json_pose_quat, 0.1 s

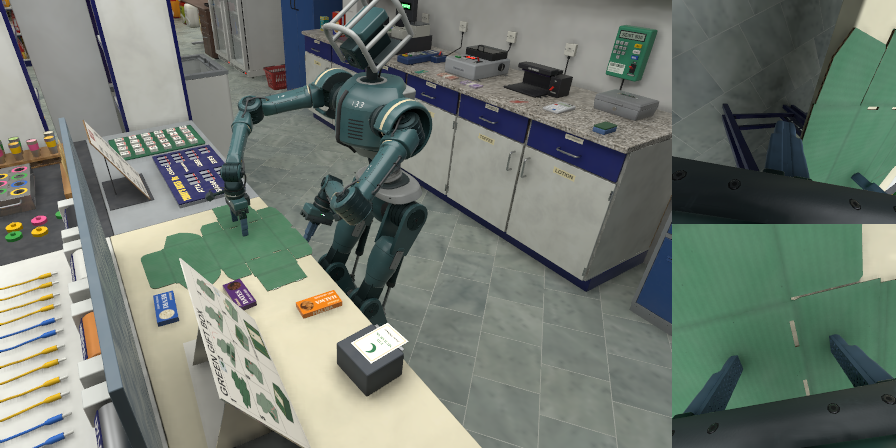R 510 -99 15, 0 0 -100, -1 -100 0, 100. L 326 64 -10, 50 0 -86, 86 -1 50, 0. Base. Camera 894 1282 906, -41 -73 -54, -87 50 -1
{"right": {"position": [0.510, -0.099, 0.015], "rotation": [0.000, 1.000, -0.005, -0.001], "gripper": 0.100}, "left": {"position": [0.326, 0.064, -0.010], "rotation": [0.185, 0.686, 0.678, 0.185], "gripper": 0.000}, "base": [0.000, 0.000, 0.000]}

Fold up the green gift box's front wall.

{"right": {"position": [0.509, -0.099, -0.003], "rotation": [0.001, 1.000, -0.005, -0.002]}, "left": {"position": [0.338, 0.064, -0.012], "rotation": [0.184, 0.687, 0.679, 0.184]}}
